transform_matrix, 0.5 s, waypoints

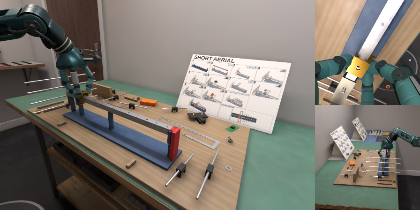R 409 -254 125, 6 -4 -100, -100 1 -6, 14, tips 0 -34 152, 5 3 151, -5 3 151. Base. Camera 110 -785 315, 78 49 -38, 55 -83 5
matrix: -0.017 -0.998 0.063 0.409 -0.999 0.015 -0.042 -0.254 0.041 -0.063 -0.997 0.125; gripper: 0.014; thumb: 0.000 -0.034 0.152; index: 0.005 0.003 0.151; middle: -0.005 0.003 0.151
base: 0.000 0.000 0.000

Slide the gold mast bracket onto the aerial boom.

matrix: -0.017 -0.998 0.061 0.409 -0.999 0.015 -0.041 -0.255 0.040 -0.061 -0.997 0.121; gripper: 0.021; thumb: 0.000 -0.014 0.145; index: -0.018 -0.011 0.132; middle: 0.018 -0.010 0.132
